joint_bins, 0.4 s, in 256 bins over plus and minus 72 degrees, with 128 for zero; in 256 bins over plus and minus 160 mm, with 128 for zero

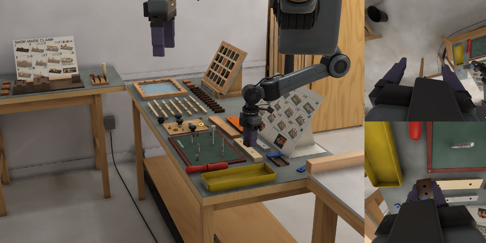R joints -36 12 -19 116 6 -78 -22, 190 -180 96, 0 1 -100, 62 -78 -1, 35. L joints 0 135 4 111 -74 43 119, 371 466 632, 0 0 -100, 0 -100 0, 94. Torso joints 782. Base. Camera 62 1597 883, 21 -91 -36, -98 -22 -2

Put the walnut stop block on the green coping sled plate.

143 107 158 121 114 117 110 68 128 128 128 128 128 128 128 255 128 128 128 128
